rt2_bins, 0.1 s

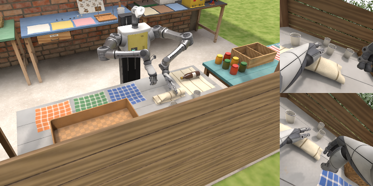R 690 -125 152, 0 0 -100, 100 0 0, 32, tips 15 27 134, 25 75 135, 6 75 135, -11 75 131. L 738 -40 79, 38 -70 -60, -88 -47 -2, 40, tips 30 -105 101, 29 -155 105, 5 -166 110, -19 -157 105. Base. Camera 1964 -826 1188, -71 33 -62, 42 91 0

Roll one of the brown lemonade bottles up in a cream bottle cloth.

0 128 128 128 128 128 128 177 128 128 128 128 128 128 128 128 128 128 128 128 118 128 130 128 128 128 158 128 128 128 128 128 128 128 128 128 128 128 128 128 128 128
